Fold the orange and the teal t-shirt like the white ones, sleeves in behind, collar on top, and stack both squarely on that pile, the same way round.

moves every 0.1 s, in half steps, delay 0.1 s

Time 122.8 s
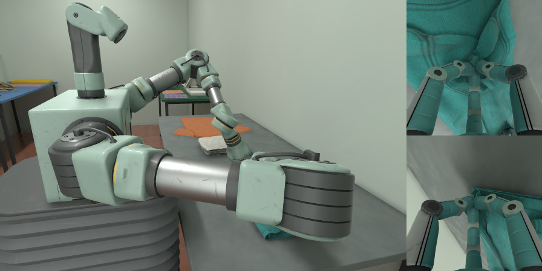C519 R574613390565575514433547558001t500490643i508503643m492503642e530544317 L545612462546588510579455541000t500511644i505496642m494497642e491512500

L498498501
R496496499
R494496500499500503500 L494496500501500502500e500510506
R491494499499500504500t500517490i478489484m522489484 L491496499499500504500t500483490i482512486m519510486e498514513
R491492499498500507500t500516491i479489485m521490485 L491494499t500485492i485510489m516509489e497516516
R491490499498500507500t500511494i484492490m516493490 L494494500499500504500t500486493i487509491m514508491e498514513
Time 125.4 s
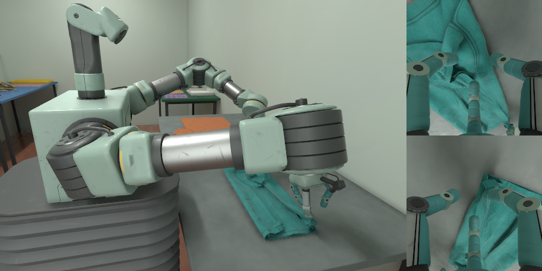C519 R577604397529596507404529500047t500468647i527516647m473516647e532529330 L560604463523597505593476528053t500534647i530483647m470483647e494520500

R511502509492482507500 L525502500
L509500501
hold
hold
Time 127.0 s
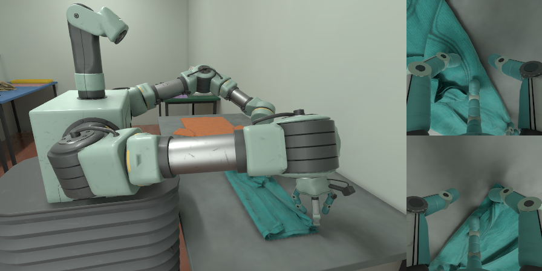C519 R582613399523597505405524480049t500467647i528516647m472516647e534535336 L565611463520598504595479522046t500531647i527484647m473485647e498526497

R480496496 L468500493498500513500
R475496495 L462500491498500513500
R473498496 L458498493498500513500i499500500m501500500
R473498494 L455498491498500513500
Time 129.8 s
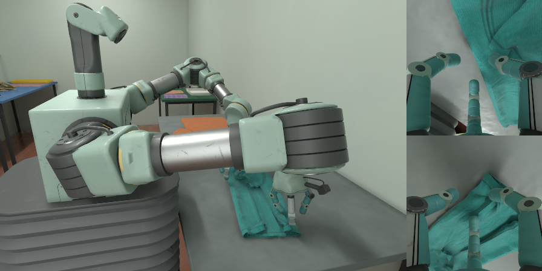C519 R563609395519598504404520480049t500467647i528516647m472516647e532529329 L524608455491600498597510521047t500532647i527484647m473484647e490519506

hold
hold
L497498499
hold
hold
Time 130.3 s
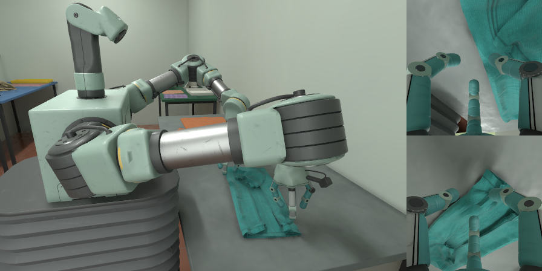C519 R563605396517598504404517479049t500467647i528516647m472516647e531526329 L523605456490600498597510521047t500532647i527484647m473484647e488516507

hold
B500501500
B500510500
B500525500
B500540500
B500548500
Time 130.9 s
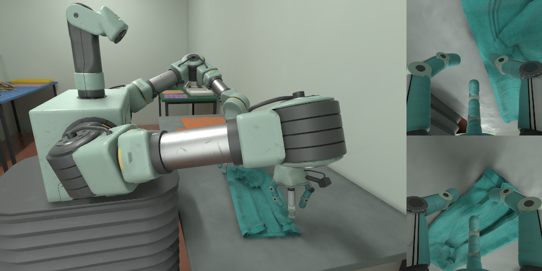C519 R562605398517598504404517480049t500467647i528516647m472516647e531526333 L522604458490600499597510521047t500532647i527484647m473484647e487516511

B500545501
B500532501
hold
R502500480
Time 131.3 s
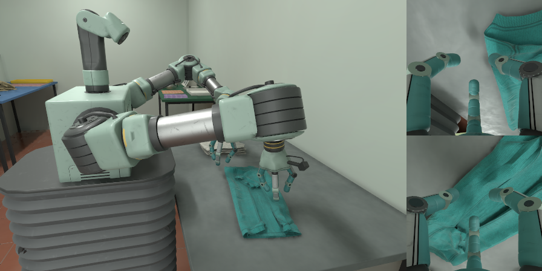C519 R558605418517598503404517479049t500467647i528516647m472516647e527526350 L517605478491599497597510521047t500532647i527484647m473484647e483516528

hold
hold
hold
hold
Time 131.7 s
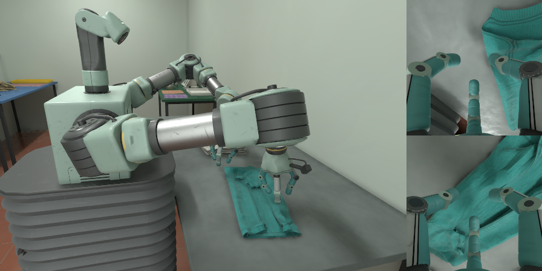C519 R559605414517598504404517480049t500467647i528516647m472516647e527526349 L518605474490600498597510521047t500532647i527484647m473484647e484516527

hold
hold
hold
hold
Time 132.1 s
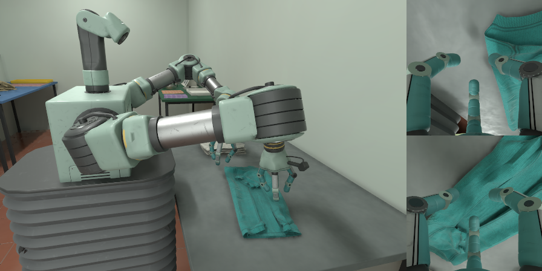C519 R558605417517598503404517479049t500467647i528516647m472516647e527526350 L518605477490600497597510521047t500532647i527484647m473484647e483516528

hold
hold
R483498533501512502500t500501500 L501496508499502498500
R470498564501526504500 L505496515499504498500t500499500m500501500
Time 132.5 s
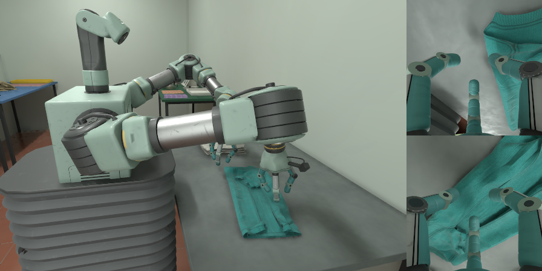C519 R558605416517598504404517479049t500467647i528516647m472516647e527526350 L518605476490600498597510521047t500532647i527484647m473484647e483516528

R458498593502536506500 L507494523501506497500
R458496598502538506500t500501500i498499500m501499500 L509494529501506497500
R459496595502538506500i499500500m501500500 L510492530501506497500
R459498589503540503500t500501500i498499500 L513492534501506496500t500499500i499501500m501500500
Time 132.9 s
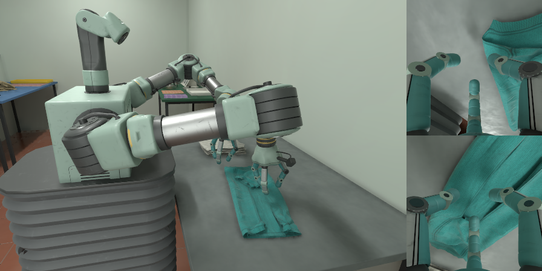C519 R553605428515599502401515496048t500468647i528516647m472516647e529527361 L519604479491600498598509519046t500531647i527484647m473485647e482516529

R462498586503540503500i500500499 L516490537
R463498581504540505500t500501500i499499500m501500500 L518490544501506496500
R466498578504538505500 L522488550
R465498574502538506500 L522488554501506497500
